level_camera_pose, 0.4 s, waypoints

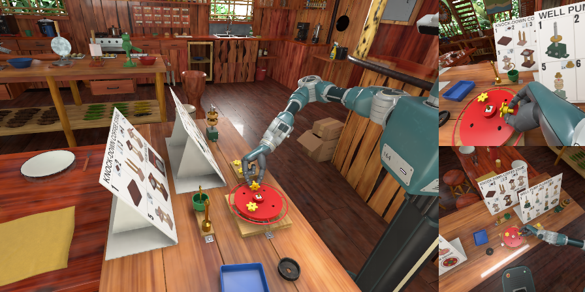R 141 514 607, 4 70 -71, -100 -1 -6, 3, tips 15 34 124, 16 61 125, 7 44 68, -10 41 61, -21 40 55. Base. Camera 593, 2 52 85, 100 -4 0
R535628402504570429400499494003t500500500i500500500m500500500r500500500l500500500 B500500500

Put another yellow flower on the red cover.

R535630402504570429400499494000t500501500i500499500m500500499l501500499
